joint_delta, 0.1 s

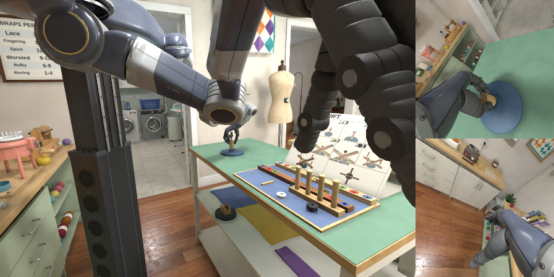R joints -26 69 57 104 -73 -89 1, 468 -394 333, 2 1 -100, 41 -91 0, 96, tips 15 -12 123, 21 106 124, 4 106 125, -13 107 122, -28 104 102. L joints 69 50 -21 39 -17 -106 116, 216 685 74, -1 0 -100, 100 -7 -1, 19, tips 15 -28 124, 24 -60 125, 6 -65 125, -10 -42 57, -22 -42 52. Torso joints 678. Base. Camera 409 -523 375, -27 94 -22, 96 27 -4

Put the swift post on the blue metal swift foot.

L498498500490499510505485t500491498i499503499m500507497r500500499l500500500 B500500500
